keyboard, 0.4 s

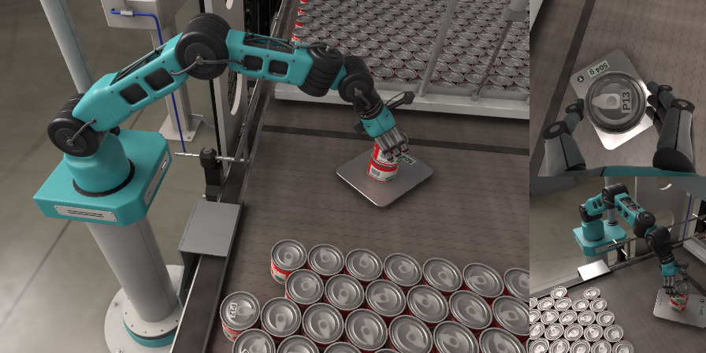R 304 594 703, 56 83 10, 15 1 -99, 82, tips 0 -51 121, 19 44 124, 0 46 123, -19 44 124. Camera 726, 0 71 70, 100 1 0

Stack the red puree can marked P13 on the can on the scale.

> a28 r40 s4 z23 thumb 0 -8 1 index 0 11 0 middle 0 12 0 ring 0 11 0
